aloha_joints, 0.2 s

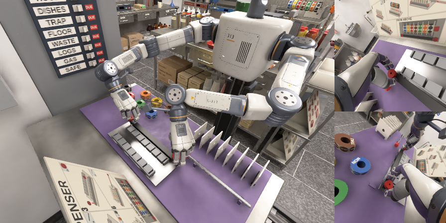R joints 74 29 -70 52 107 -80 -76, 650 -171 60, 0 0 -100, -7 100 0, 32, tips 15 23 124, 24 70 125, 7 70 125, -10 40 66, -22 39 59. L joints 76 14 -81 73 41 -106 112, 653 109 62, 1 -1 -100, -51 -86 0, 32, tips 16 -24 125, 24 -70 125, 6 -70 126, -10 -40 66, -22 -39 59. Torso joints 716. Base. Camera 930 323 568, -55 -53 -65, -71 70 4
[1.324, 0.244, -1.419, 1.266, 0.719, -1.842, 1.950, 0.33, 0.016, -0.024, 0.125, 0.024, -0.070, 0.125, 0.006, -0.070, 0.126, -0.010, -0.040, 0.066, -0.022, -0.039, 0.059, 1.291, 0.502, -1.226, 0.916, 1.876, -1.401, -1.323, 0.34, 0.015, 0.023, 0.124, 0.024, 0.070, 0.125, 0.007, 0.070, 0.125, -0.010, 0.040, 0.066, -0.022, 0.039, 0.059, 0.716, 0.000, 0.000, 0.000]

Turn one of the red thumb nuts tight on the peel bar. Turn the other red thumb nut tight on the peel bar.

[1.330, 0.207, -1.416, 1.207, 0.738, -1.896, 2.006, 0.33, 0.015, -0.024, 0.125, 0.024, -0.070, 0.125, 0.006, -0.070, 0.126, -0.010, -0.040, 0.066, -0.021, -0.039, 0.060, 1.308, 0.464, -1.229, 0.846, 1.885, -1.474, -1.425, 0.33, 0.015, 0.023, 0.124, 0.024, 0.070, 0.125, 0.007, 0.070, 0.125, -0.010, 0.041, 0.066, -0.021, 0.039, 0.059, 0.715, 0.000, 0.000, 0.000]
